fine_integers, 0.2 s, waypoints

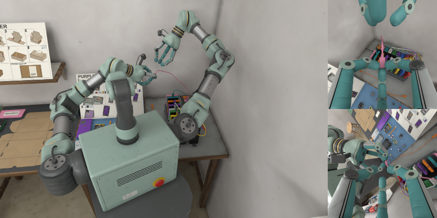R 464 -334 472, -3 60 -80, -15 -79 -59, 24, tips 0 -20 147, 17 10 147, -17 10 147. L 460 -292 386, 7 -84 -53, -84 -34 43, 9, tips 0 14 133, 13 -8 132, -7 -5 130. Base. Camera -414 110 1002, 66 -36 -66, -46 -89 2
46355,-33449,47192,-24885,1748,935,2434,0,-2009,14672,1748,1046,14688,-1718,1035,14675,45952,-29181,38621,19588,-10152,6533,900,0,1404,13318,1279,-778,13215,-702,-477,12983,0,0,0

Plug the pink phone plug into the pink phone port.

46197,-32585,44787,-24696,765,839,2440,0,-2032,14664,1717,1041,14676,-1790,1097,14680,45957,-29216,38609,19592,-10156,6530,0,0,977,13021,741,-116,12738,-706,-502,13016,6,1,5
